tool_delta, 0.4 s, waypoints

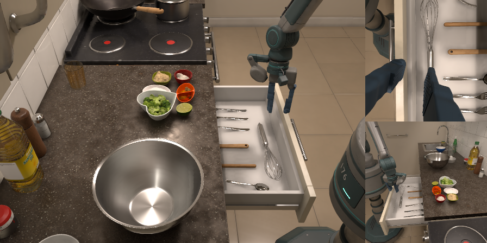R 305 750 862, 0 97 -25, -95 8 29, 36. Camera 892, 0 69 73, 100 1 0

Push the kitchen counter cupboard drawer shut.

R463420495491511523474
